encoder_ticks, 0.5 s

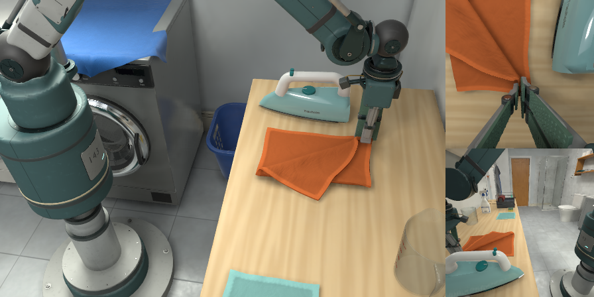R joints -6 45 134 0 90 9, 943 103 837, 0 0 -100, 4 100 0, 4. Torso joints 153. Camera 759 -850 1662, -17 70 -69, 98 19 -6
1975,2565,3568,2047,3072,2146,4,153

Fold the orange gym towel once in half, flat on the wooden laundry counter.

1975,2565,3568,2047,3072,2146,27,153
